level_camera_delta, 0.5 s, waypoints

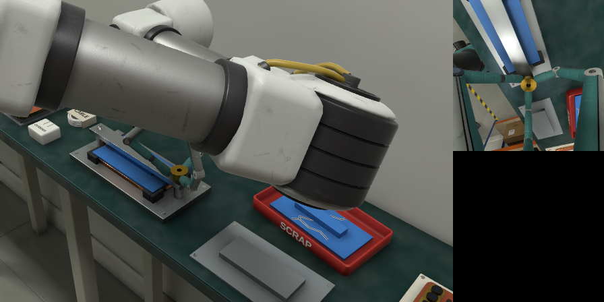R -48 585 706, 0 100 0, 100 0 -6, 24, tips 0 -18 167, 16 9 167, -17 9 166. Base. Camera 623, 3 58 81, 100 -6 0

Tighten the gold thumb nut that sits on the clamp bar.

R500500500500504500504t500497500i502501500m499500500 B500500500
